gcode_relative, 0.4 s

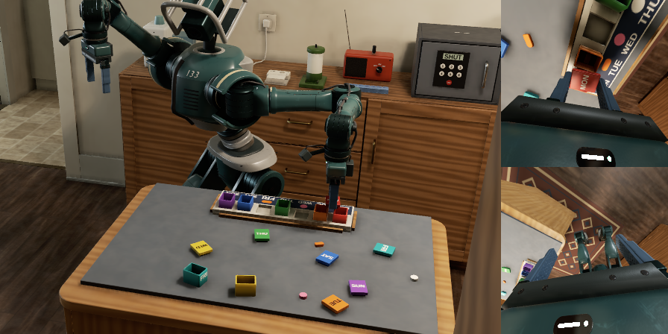R 415 31 296, 0 0 -100, 0 -100 0, 110. L 13 633 84, 0 -1 -100, -62 -79 1, 47. Base. Camera 1060 1808 905, -50 -75 -43, -84 54 3

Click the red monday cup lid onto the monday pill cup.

T2 G91 G1 X-12.1 Y13.2 Z-7.0 A0.0 B0.1 C-5.3 S36.8
